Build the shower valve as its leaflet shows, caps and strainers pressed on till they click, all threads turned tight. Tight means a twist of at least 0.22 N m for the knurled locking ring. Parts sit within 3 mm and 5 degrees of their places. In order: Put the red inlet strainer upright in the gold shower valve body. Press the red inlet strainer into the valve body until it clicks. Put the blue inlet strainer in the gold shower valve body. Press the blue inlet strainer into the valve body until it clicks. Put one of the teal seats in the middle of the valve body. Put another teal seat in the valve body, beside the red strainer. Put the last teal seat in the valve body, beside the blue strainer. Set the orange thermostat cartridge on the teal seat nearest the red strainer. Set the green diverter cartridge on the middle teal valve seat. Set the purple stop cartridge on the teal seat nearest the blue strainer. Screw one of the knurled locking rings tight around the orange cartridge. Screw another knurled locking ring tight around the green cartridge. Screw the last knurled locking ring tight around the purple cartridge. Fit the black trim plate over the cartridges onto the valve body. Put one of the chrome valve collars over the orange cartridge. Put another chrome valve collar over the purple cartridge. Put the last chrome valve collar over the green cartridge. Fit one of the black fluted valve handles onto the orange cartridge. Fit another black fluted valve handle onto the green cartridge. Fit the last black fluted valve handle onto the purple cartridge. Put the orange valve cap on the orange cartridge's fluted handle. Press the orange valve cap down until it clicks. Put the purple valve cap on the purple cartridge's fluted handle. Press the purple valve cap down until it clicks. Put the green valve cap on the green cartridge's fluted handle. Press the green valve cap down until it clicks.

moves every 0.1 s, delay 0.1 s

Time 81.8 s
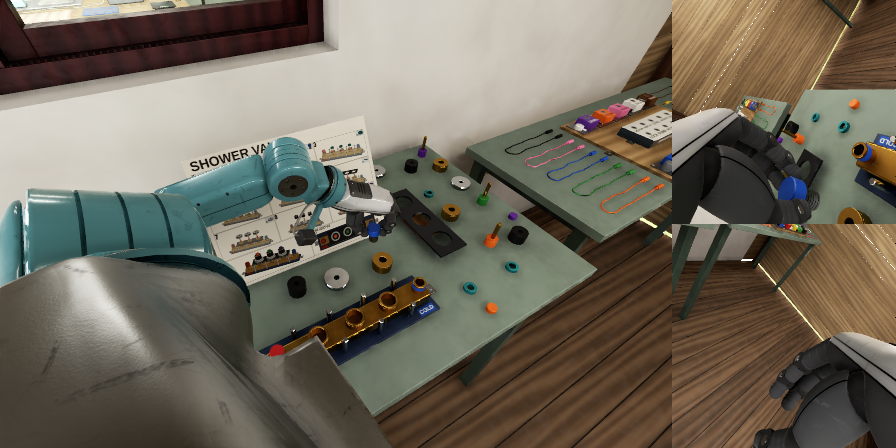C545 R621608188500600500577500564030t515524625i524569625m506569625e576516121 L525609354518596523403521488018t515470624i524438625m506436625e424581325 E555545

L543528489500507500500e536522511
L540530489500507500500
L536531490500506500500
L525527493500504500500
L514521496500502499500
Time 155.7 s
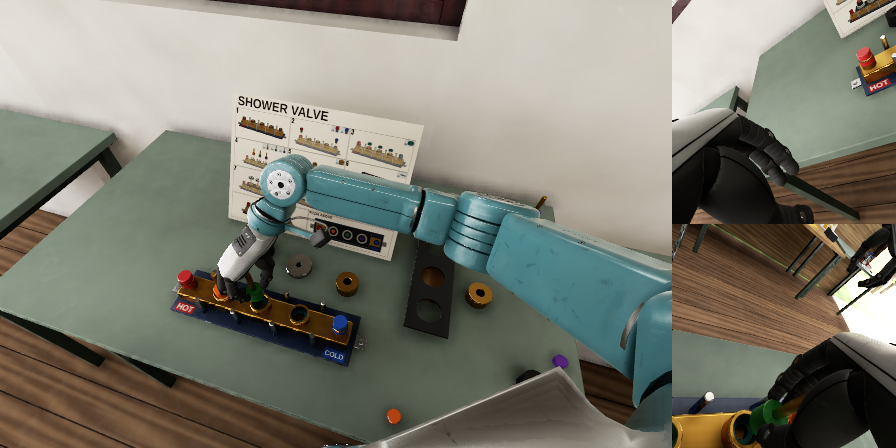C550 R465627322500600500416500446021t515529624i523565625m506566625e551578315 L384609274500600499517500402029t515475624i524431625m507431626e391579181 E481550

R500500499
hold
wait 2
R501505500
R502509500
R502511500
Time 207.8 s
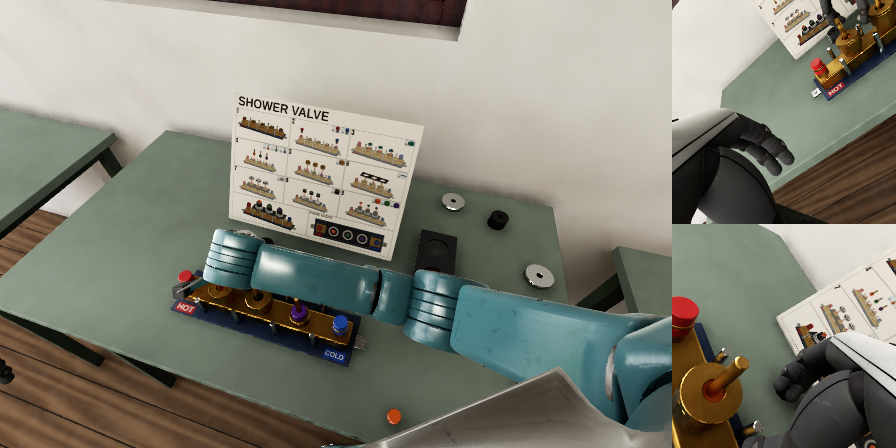C550 R461635337500600500478500598052t521514625i524582625m506581625e538594297 L386616273500600500487500401056t515489624i524418626m506417625e374533187 E481550

R521502483t492485499m501503500
R510502473t496485499
R495501472t501488499
R483501477t504492499
R475501490t505497500
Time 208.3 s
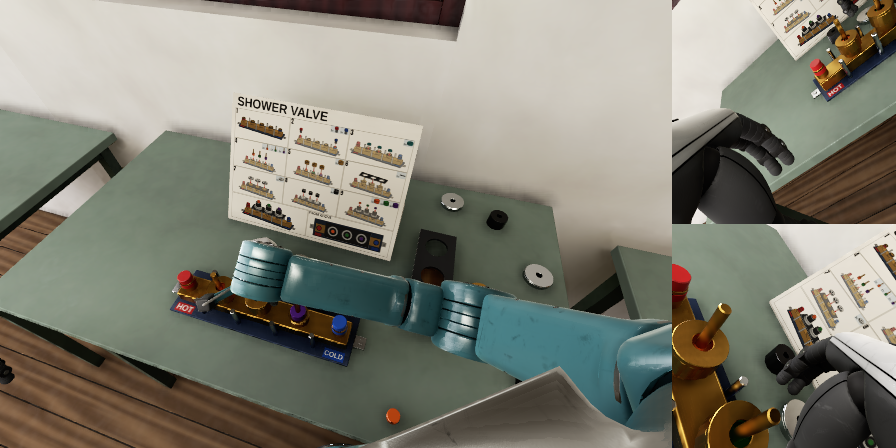C550 R468635330500600501477499597075t509499623i524589625m507589625e546599294 L385615274500600500487500401056t515489624i524418626m506417625e374533187 E481550

R473500504t505501501
R480500517t504506501
R490500526t503509501e491485516
R506500528t500511501e506486522
R519500524t496510500e518493517
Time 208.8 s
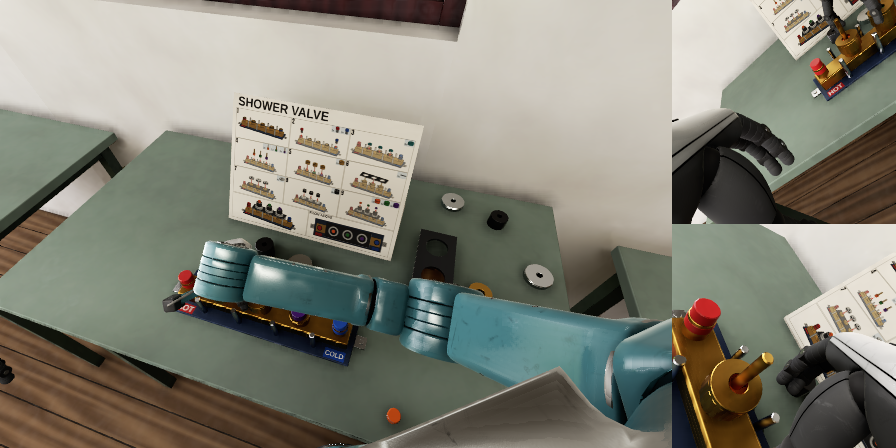C550 R457636334500600500477500597075t521499624i524589625m507589625e536593298 L386616274500600500487500401056t515489624i524418626m506417625e374533187 E481550

R529501511t491507500
R531502497t488502500
R523503482t491496500
R512503472t494492500
R496502471t499490500
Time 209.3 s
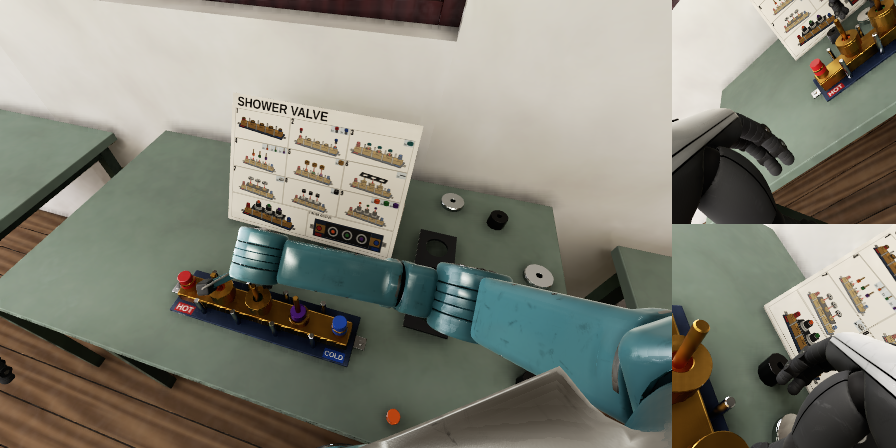C550 R468635336500600501478499598060t512514624i524589625m507589625e546595299 L385616273500600500487500401056t515489624i524418626m506417625e374533187 E481550

R483501476t502489500
R474500489t507493500
R471500503500500500500t510498501
R477500518t511503501
R489500529t506507501e488488511
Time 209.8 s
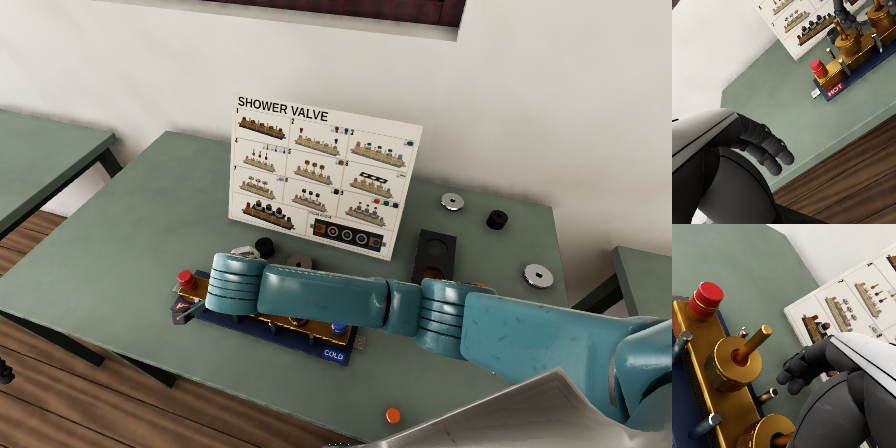C550 R459636328501600500477500597077t514496624i524589625m507589625e536595296 L386616274500600500487500401056t515489624i524418626m506417625e374533188 E481550

R506500529t502508501e504492514
R520500524t498509501
R529501511t493506500
R532502496t490502500
R524502481t491496499
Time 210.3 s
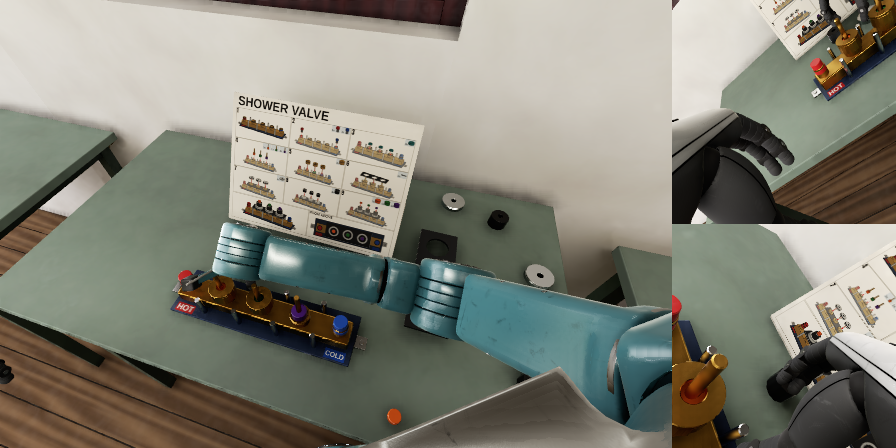C550 R465635338500600501478499598061t521512625i524589625m507589625e544594299 L386615273500600500487500401056t515489624i524418626m506417625e374533187 E481550

R512502471t493491499
R495502470t498489499
R482502475t502490500
R472501488t506493500
R470500502t510498501
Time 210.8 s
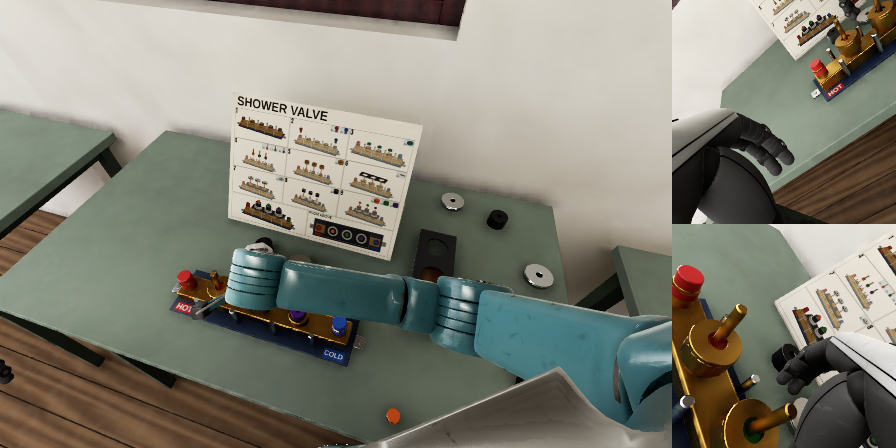C550 R466636328501600501477500597071t506502623i524589625m507589625e544597295 L385615273499600500487500401056t515489624i524418626m506417625e374533187 E481550

R476499518t512502501e478487507
R488499530t509507501
R506500530t503507501
R520500524t499507501
R529501511t495505500
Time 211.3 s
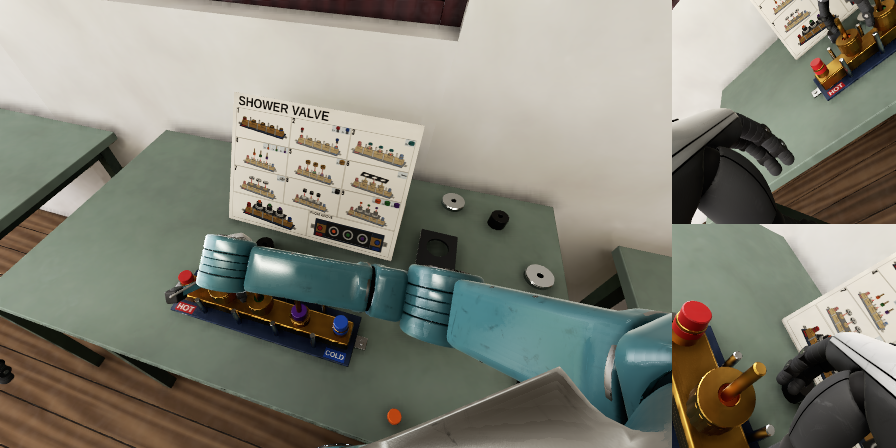C550 R459636336500600500477500597072t526502624i524589625m507589625e538593299 L386615273500600500487500401056t515489624i524418626m506417625e374533187 E481550

R533502497t492502500 L501500500
R526503482t489496500
R515504470t487489500
R497504466t490483500
R484502469t497480499
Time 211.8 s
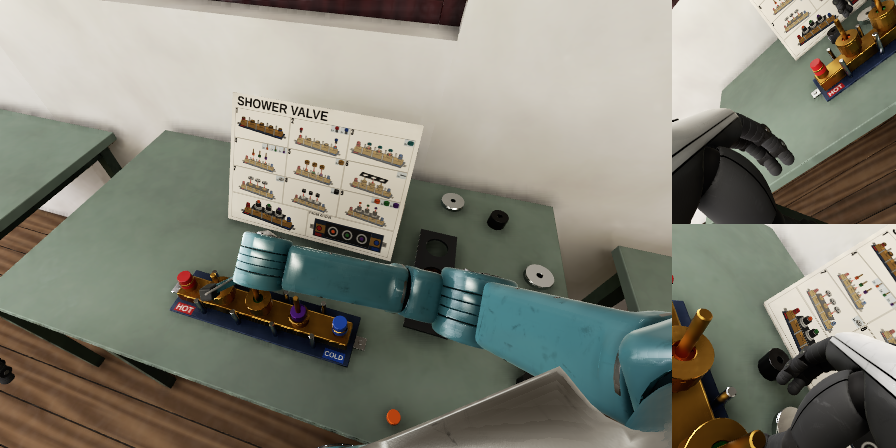C550 R469636333500600501478499598055t513519624i524589625m507589625e547596297 L386615273500600500487500401056t515489624i524418626m506417625e374533187 E481550

R486501472t504480499e489502493
R495498478t510487500
R502499489t507499501
Rt504505501
Rt503507501
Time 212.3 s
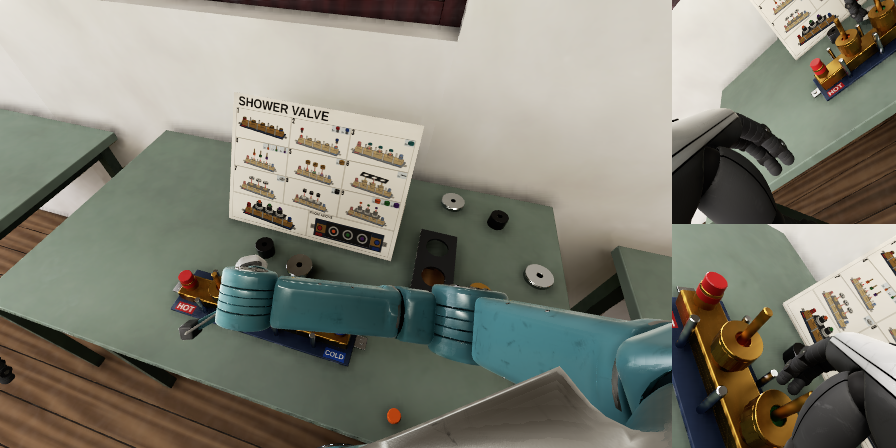C550 R466636322500600501477499597076t513498624i524589625m507589625e544598294 L386615273500600500487500401056t515489624i524418626m506417625e374533187 E481550

Rt501505500
Ri500496500m500497500
Rt500505500i500494500m500495500
Rt500506500i500494500
Rt500506500i500494500m500495500
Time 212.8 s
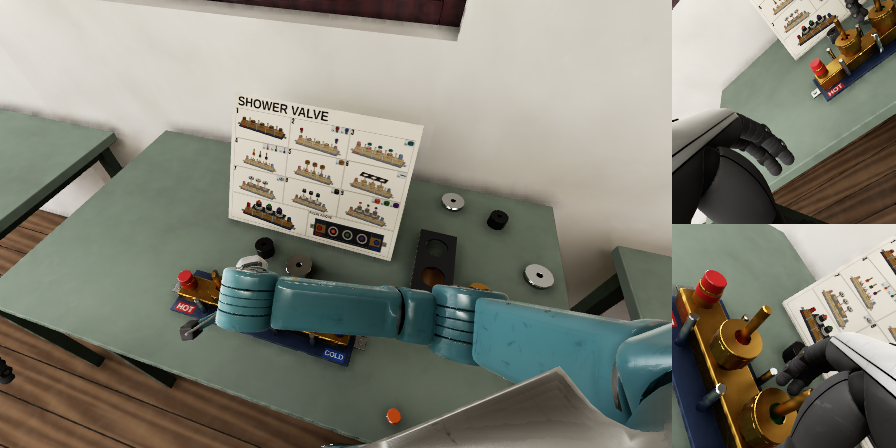C550 R466636322500600500477500597064t515506624i524584625m507585625e544598294 L386616273500600500487500401056t515489624i524418626m506417625e374533187 E481550

Rt500505500i500495500m500495500
Rt500505500i500495500m500495500
Rt500505500i500495500m500495500
Rt500505500i500495500m500495500
Rt500504500i500496500m500495500
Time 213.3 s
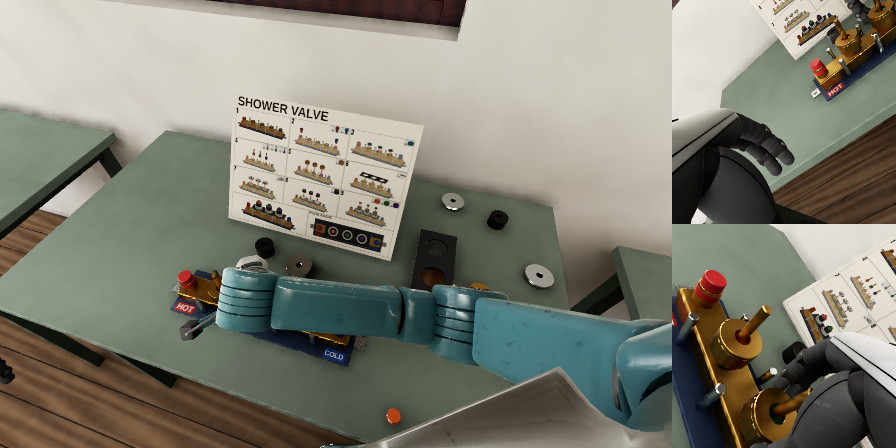C550 R466636322500600500477500597050t515513624i524577625m507579625e544598294 L386616273500600500487500401056t515489624i524418626m506417625e374533187 E481550

Rt500504500i500501500m500496500
Rt500504500m500500501
Rt500505500i500497500m500498500
Rt501519496i499489498m499490497
Rt503532491i498483497m499483494
R500500500500501500500t503535489i498481496m499482494
R500499500500510500500t504536488i498480496m500481494
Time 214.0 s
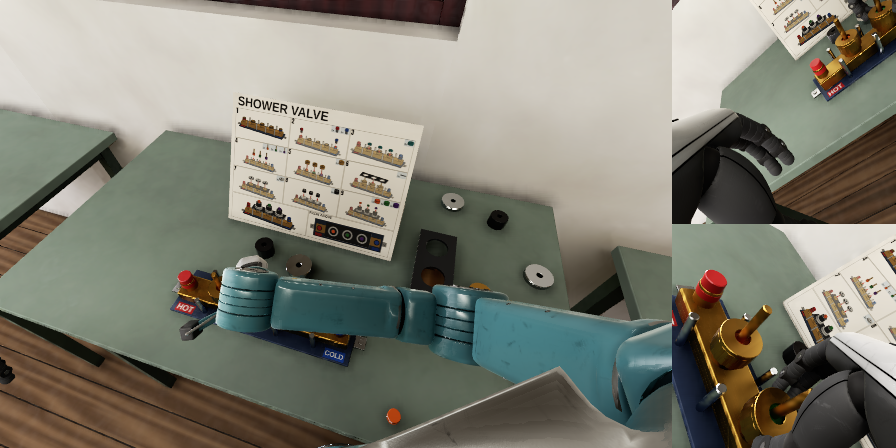C550 R466636322500600500477500597040t515520624i524575625m506574625e544598294 L386616273500600500487500401056t515489624i524418626m506417625e374533187 E481550

R500499500500520500500
R500500500500525500500e478499491
R501500499500526500500t508536488m499480493e478493499
R501500499500526500500t511536488i497482495e478489504
R501500499500524499500e479489504
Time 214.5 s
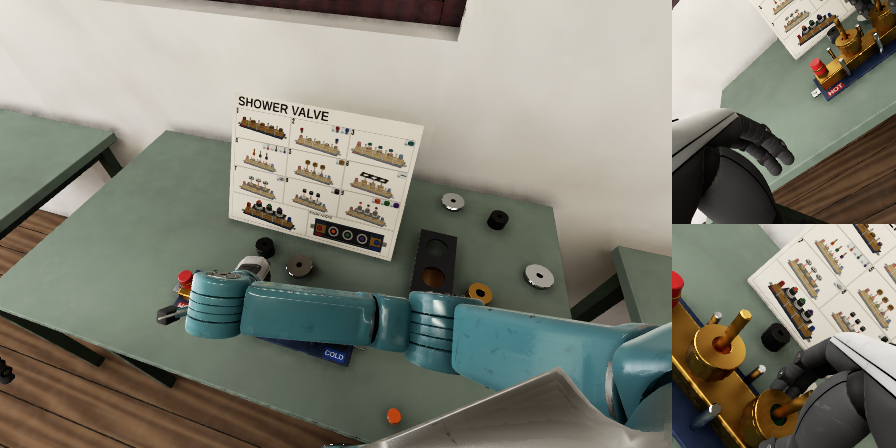C550 R466636322500600500514500599039t508520624i525573625m508575625e536598291 L386616273500600500487500401056t515489624i524418626m506417625e374533187 E481550

R502500499500516499500t514536487
hold
Rt517537487m497479492
hold
Rt514528493i497487497m498484495
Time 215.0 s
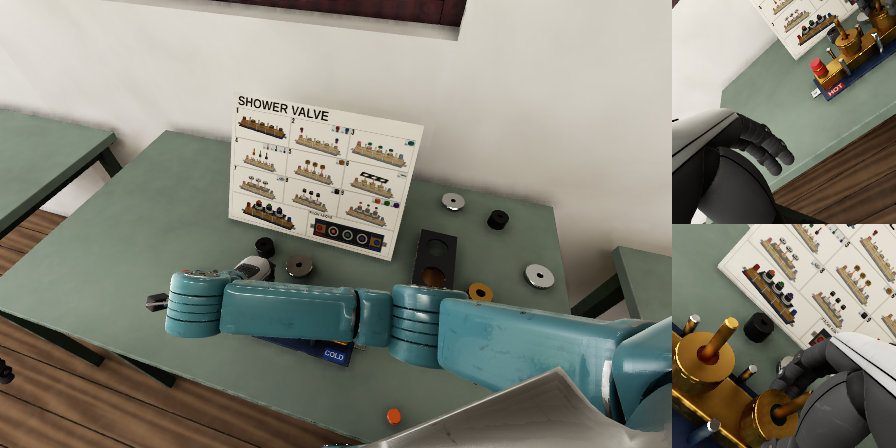C550 R466636322501600501531499595038t508520624i525573625m507574625e531595292 L386615273500600500487500401056t515489624i524418626m506417625e374533187 E481550

Rt504510499i499495499m501495499e500497503
R500500500t498500500i499500500m501501501
Rt498499499i500501500m501502500
Rt499499499i500501500m501503500
Rt499498500i500502500m501503500
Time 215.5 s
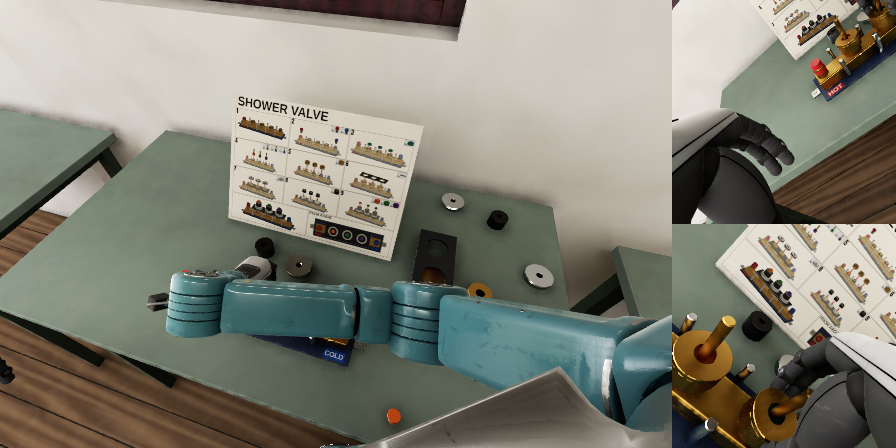C550 R466636322501600501532499595043t507518623i526575625m508576626e531594293 L386616273500600500487500401056t515489624i524418626m506417625e374533187 E481550

Rt501495500i499504500m500505500
Rt504497501i498504500m499503500
R499500500500496500500t506499501i499502500m498500500e504498506
R499500500500477500500t506501501i499499500e521493522
R500500501500457500500
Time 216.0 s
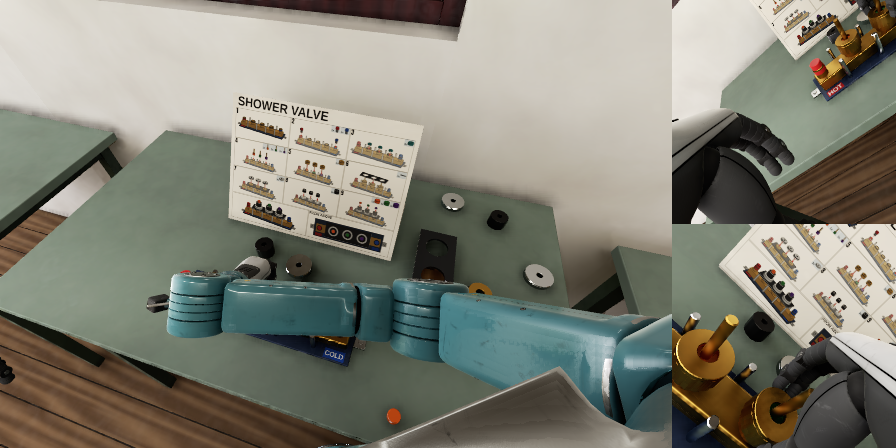C550 R466636322501600501519499598049t512515624i524579625m507579626e534593297 L386616273500600500487500401056t515489624i524418626m506417625e374533187 E481550

R502500501499447500500m500499500e548489531
R501500500499445500500t501501500
R500500499499445500500
R500499499499448500500e535477524
R501499501500467501500t501500500
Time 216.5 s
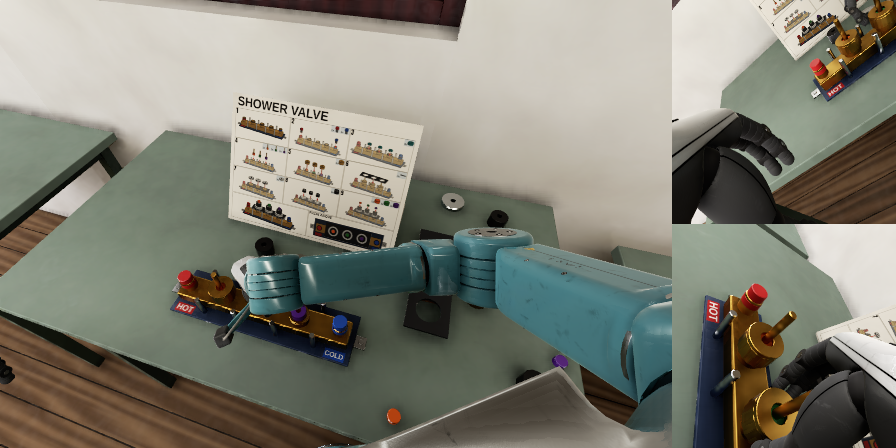C550 R466636321501600500436501577047t514516624i524578625m507578626e553587308 L386615273500600500487500401056t515489624i524418626m506417625e374533187 E481550

R500499501500488501500
R500500500
hold
Rt500503500i500497500m500496500
Rt500505500i500495500m500494500
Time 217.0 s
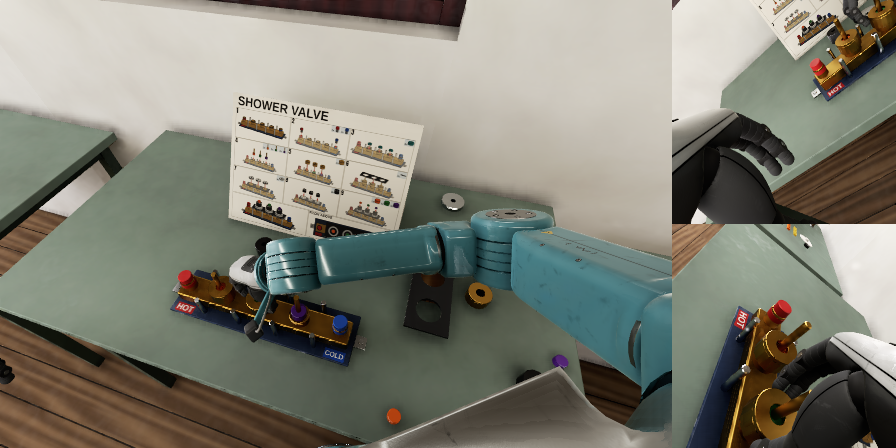C550 R466636322501600501422500563046t515516624i524577625m507578626e558583312 L386615273500600500487500401056t515489624i524418626m506417625e374533187 E481550

Rt500505500i500495500m500494500
Rt500505499i500497499m499496498
Rt501520495i499491498m499490496
Rt503533490i498484496m499484494
R500500500500501500500t503537488i498482496m500482494
R500499500500509500500i498480496m500481494
R500499500500518500500
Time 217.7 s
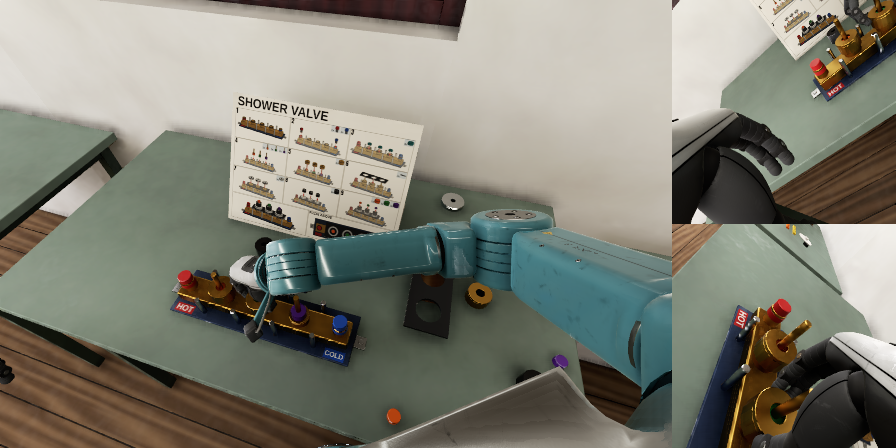C550 R466636322501600500424500564039t515520624i524574625m506575625e558583312 L386615273500600500487500401056t515489624i524418626m506417625e374533187 E481550

R500500500500523500500t505536488
R501500501500523500500t508536487m499480493
R501500501501515500500t512537487i496483495m498480493
Rt516536488
hold
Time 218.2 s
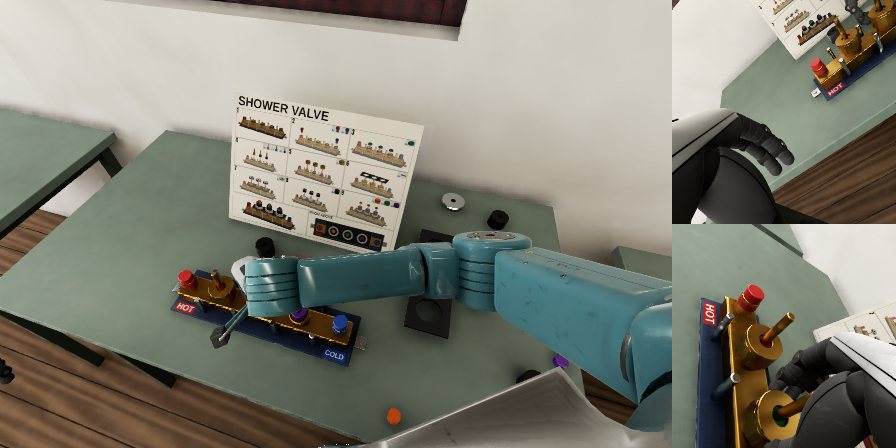C550 R465636321500600501447499585038t505521623i526572625m507575625e552588307 L386615273500600500487500401056t515489624i524418626m506417625e374533187 E481550

Rt519537487m498479493
Rt515529492i497487497m499484495
Rt505510499i499496499m500494499
Rt499500500i500501500m500501500
Rt499499500m500501500
Rt500498500i499501500m500502500
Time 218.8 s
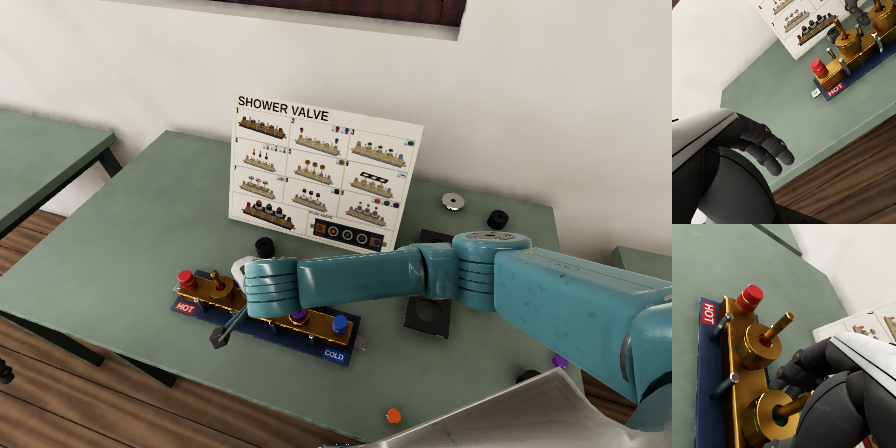C550 R466636321500600501447499585040t505519623i527573625m507576626e552588308 L386615273500600500487500401056t515489624i524418626m506417625e374533187 E481550

Rt500498500i499501500m500502500
Rt502494500i499505500m500505500
Rt506490501i499511500m499510500
Rt507492501i498510500m499507500
Rt507496501i499505500m499503500
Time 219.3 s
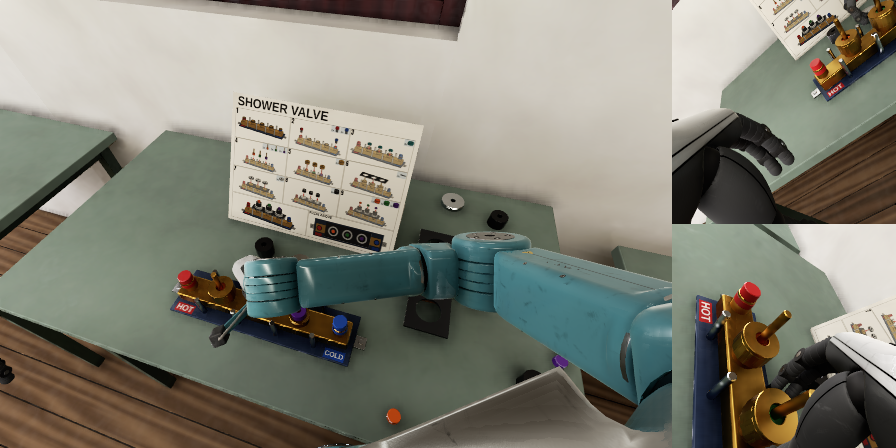C550 R466636322500600501448499585057t509511624i525582625m507584626e552588307 L386615273500600500487500401056t515489624i524418626m506417625e374533187 E481550

Rm500499500
Rt503500500i500499500
hold
hold
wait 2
R500498500e500496503
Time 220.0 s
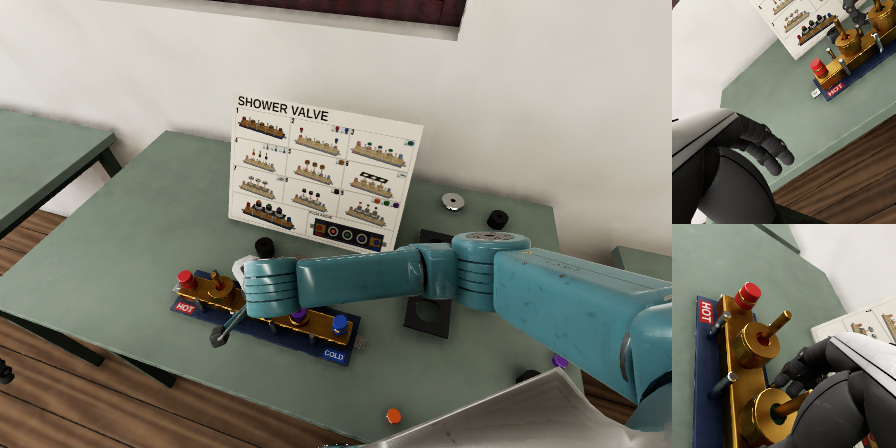C550 R466636322500600501448500585060t515509625i524584625m507585626e552588307 L386615273500600500487500401056t515489624i524418626m506417625e374533187 E481550

R499489499499499500500
R498477499
R499464500500499501500
R502455500
R516457501500503500500e507485513
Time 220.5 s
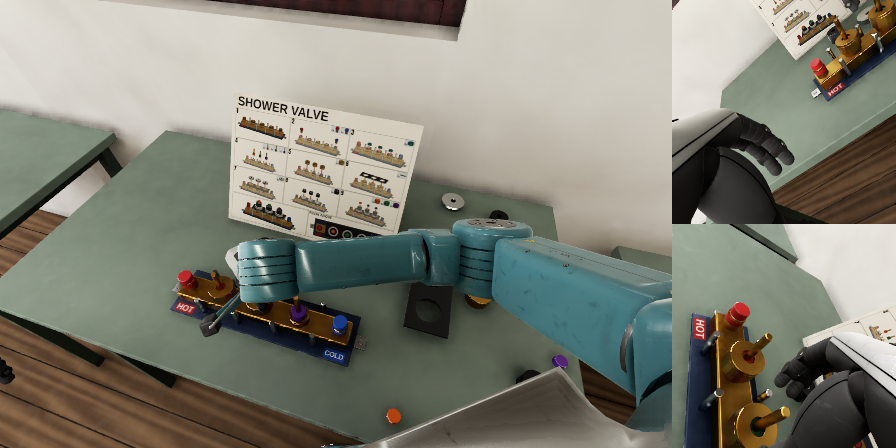C550 R466622321499600500447499585060t515509625i524584625m507585626e552583311 L386616273500600500487500401056t515489624i524418626m506417625e374533187 E481550

R531465503500507499500
R543478504500510499500
R550490505500511500500
R553500504499512499500
R554505504499512499500e545498493
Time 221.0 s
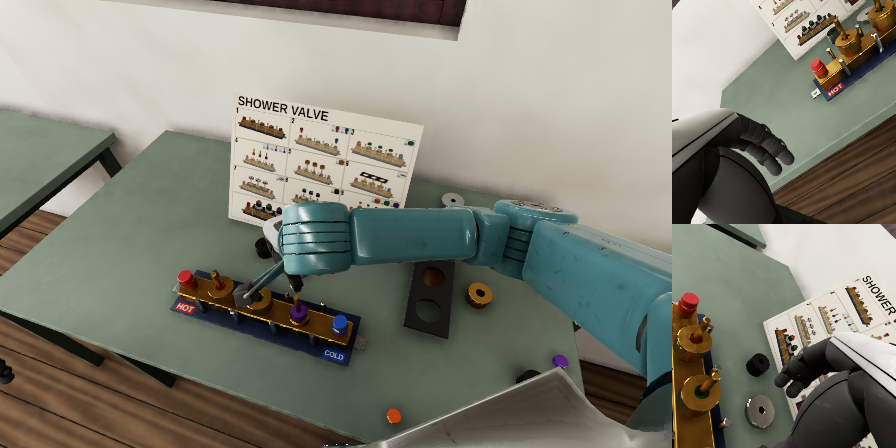C550 R485611323499600501460499592060t515509625i524584625m507585626e563581314 L386615273500600500487500401056t515489624i524418626m506417625e374533187 E481550

R553508505500512499500e547496491
R553509505500512499500e547495487
R552511504500512500500e547494484
R552512504500511500500e547490481
R552513504500511499500e546486480
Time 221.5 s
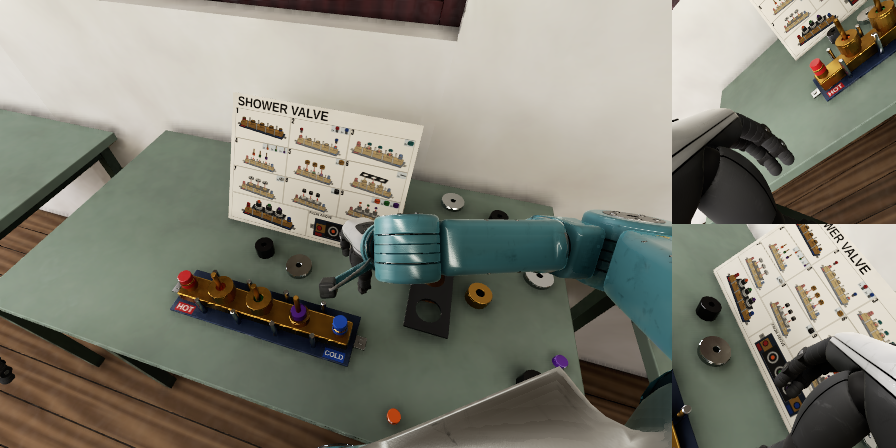C550 R517616325499600500483500599060t515509625i524584625m507585626e594577305 L386615273500600500487500401056t515489624i524418626m506417625e374533187 E481550

R551513504500512499500
R551513504499512500500
R551513505500511500500
R551514505500511499500
R551515504500511500500
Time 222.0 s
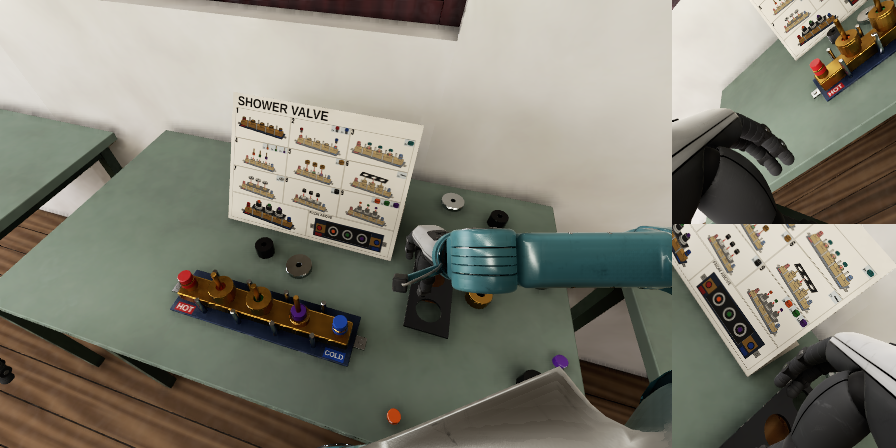C550 R541622328500600500502500600060t515509625i524584625m507585626e612568295 L386615273500600500487500401056t515489624i524418626m506417625e374533187 E481550

R551516504500511500500
R551516504500512500500
R548516504500511500500
R544517504500510499500
R533517503500507499500
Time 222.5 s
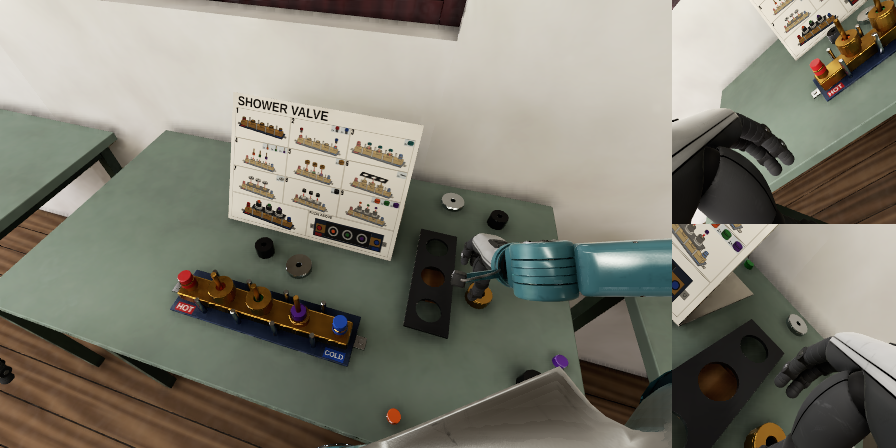C550 R568631330500600500523500597060t515509625i524584625m507585626e625552285 L386615273500600500487500401056t515489624i524418626m506417625e374533187 E481550

R522515502500505500500
R511508501
hold
hold
hold
R499507500
